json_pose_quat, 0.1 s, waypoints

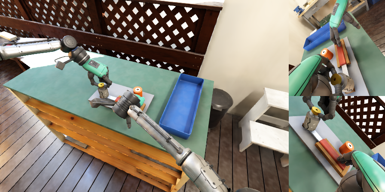R 493 166 48, 1 1 -100, 87 49 1, 96, tips 15 -12 123, 21 106 124, 4 106 125, -13 107 122, -28 104 102. L 519 358 83, -2 1 -100, -41 91 1, 11, tips 17 -28 107, 18 -64 108, 7 -44 66, -10 -40 59, -21 -40 54. Base. Camera 235 -81 541, 56 38 -74, 56 -83 -1
{"right": {"position": [0.493, 0.166, 0.048], "rotation": [0.000, -0.503, -0.864, -0.007], "gripper": 0.096, "thumb": [0.015, -0.012, 0.123], "index": [0.021, 0.106, 0.124], "middle": [0.004, 0.106, 0.125], "ring": [-0.013, 0.107, 0.122], "little": [-0.028, 0.104, 0.102]}, "left": {"position": [0.519, 0.358, 0.083], "rotation": [0.007, 0.207, -0.978, -0.006], "gripper": 0.011, "thumb": [0.017, -0.028, 0.107], "index": [0.018, -0.064, 0.108], "middle": [0.007, -0.044, 0.066], "ring": [-0.010, -0.040, 0.059], "little": [-0.021, -0.040, 0.054]}, "base": [0.000, 0.000, 0.000]}

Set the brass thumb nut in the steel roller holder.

{"right": {"position": [0.493, 0.165, 0.046], "rotation": [0.003, -0.504, -0.864, -0.001], "middle": [0.003, 0.103, 0.127]}, "left": {"position": [0.518, 0.359, 0.082], "rotation": [0.004, 0.406, -0.914, -0.005], "gripper": 0.000, "thumb": [0.017, -0.033, 0.105], "index": [0.019, -0.057, 0.105], "middle": [0.007, -0.044, 0.064], "ring": [-0.010, -0.041, 0.057], "little": [-0.021, -0.040, 0.052]}, "base": [-0.001, 0.000, 0.000]}
